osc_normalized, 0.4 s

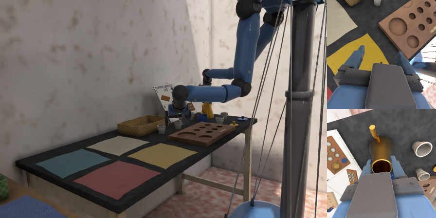R 590 -359 921, 0 0 -100, -100 2 0, 52. L 364 406 946, 45 -50 -74, -75 -67 0, 94. Base. Camera -350 1455 1255, 59 -78 -18, -80 -60 -3

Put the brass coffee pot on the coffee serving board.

[0.005, 0.003, 0.069, 0.000, 0.000, 0.000, 0.11, 0.000, 0.000, 0.000, 0.000, 0.000, 0.000, -1.00, 0.000, 0.000, 0.000]
